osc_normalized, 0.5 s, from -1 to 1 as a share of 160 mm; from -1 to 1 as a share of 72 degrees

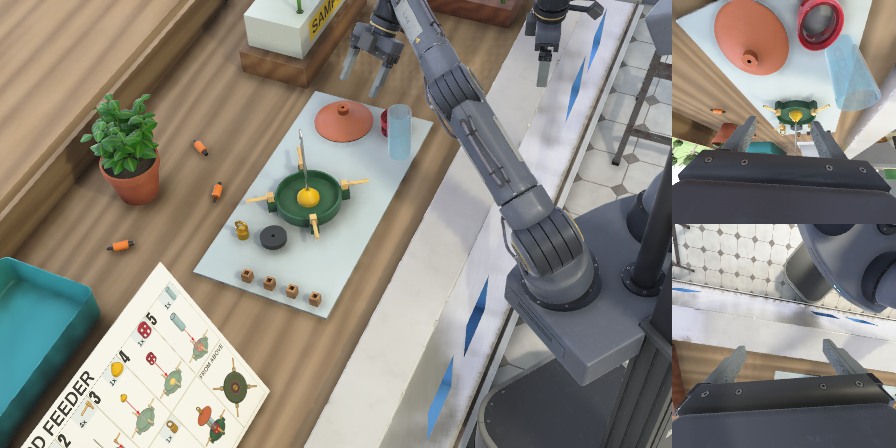R 381 -21 1247, 0 0 -100, -77 64 0, 110. L 621 286 1163, -17 59 -79, -96 -27 1, 78. Base. Camera -742 1033 2536, 58 -28 -77, -50 -87 -6

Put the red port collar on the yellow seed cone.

[-0.001, -0.004, -0.001, 0.000, 0.000, 0.000, -1.00, -0.111, -0.403, -0.310, 0.000, 0.000, 0.000, -0.42, 0.000, 0.000, 0.000]
